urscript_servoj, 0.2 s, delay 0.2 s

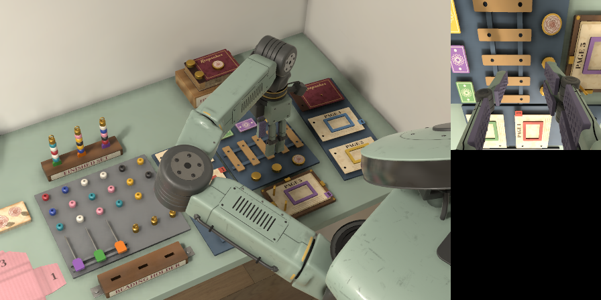R joints -18 104 86 102 75 92 27, 635 -277 78, -1 1 -100, -93 36 1, 48. Torso joints 618. Base. Camera -27 692 1328, 42 -52 -74, -76 -64 2
servoj([-0.3199, 1.8223, 1.4961, 1.7818, 1.3042, 1.5971, 0.4693])
rq_move(153)
set_torso([0.618])
set_base([0.000, 0.000, 0.0000])

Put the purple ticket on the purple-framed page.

servoj([-0.1397, 1.7834, 1.5673, 1.4049, 1.3612, 1.6103, 0.6824])
rq_move(171)
set_base([0.000, 0.000, 0.0001])
